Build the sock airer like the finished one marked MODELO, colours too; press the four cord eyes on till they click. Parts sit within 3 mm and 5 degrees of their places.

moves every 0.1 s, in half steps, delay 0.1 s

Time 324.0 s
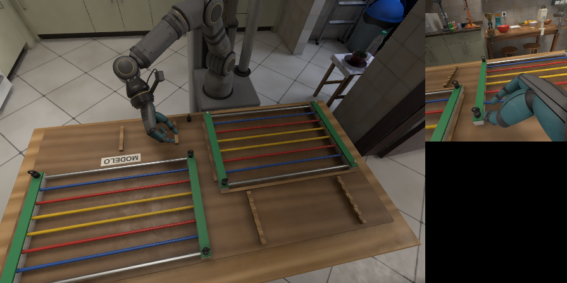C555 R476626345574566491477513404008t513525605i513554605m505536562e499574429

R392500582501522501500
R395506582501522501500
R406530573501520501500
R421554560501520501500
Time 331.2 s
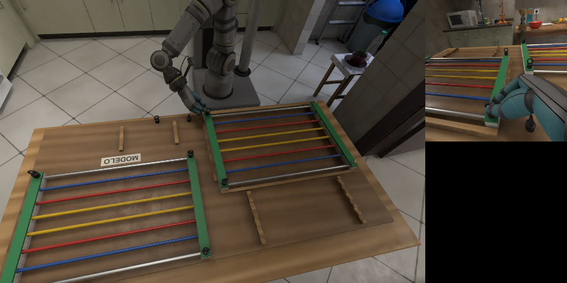C555 R503638383575565509504509400000t514536605i515543605m505537558e514567450

hold
R503508500
R503500500500500500500
R501494499
R501492499
R501492499
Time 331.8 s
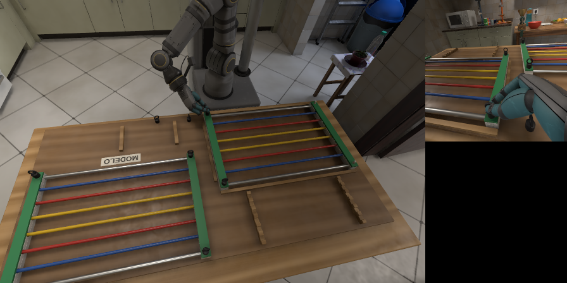C555 R503638383575565508503509400000t514536605i515544606m505537558e515568450

hold
hold
R500496497
hold
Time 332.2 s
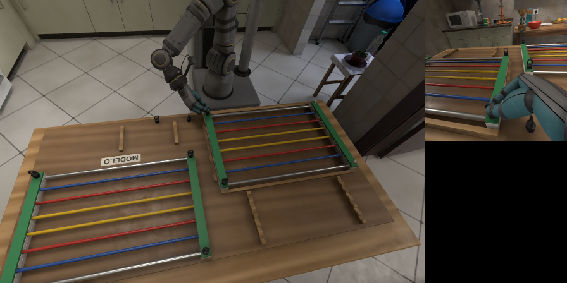C555 R503637383575565508503509400000t512536605i514544606m505537558e515568451

Ri500497499
R500502500t501501500i500499500
R500504500t500499500i500501500
R500506500t500498500i500501500
